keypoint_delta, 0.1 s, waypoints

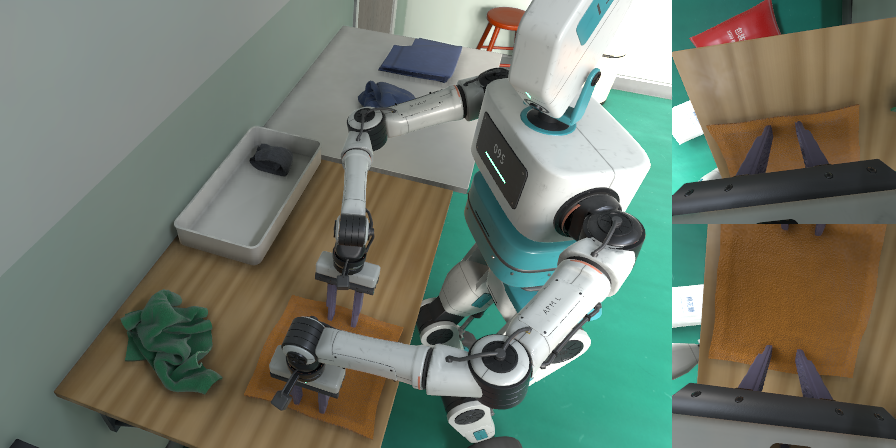R 44 988 697, -3 99 -10, -95 0 32, 44. L -22 989 492, 3 100 9, -95 0 32, 42. Base. Camera 1788, 2 70 71, 100 -3 0

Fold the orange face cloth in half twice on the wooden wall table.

R499509500500500500500500499 L500509501500500500500500500 B500500500
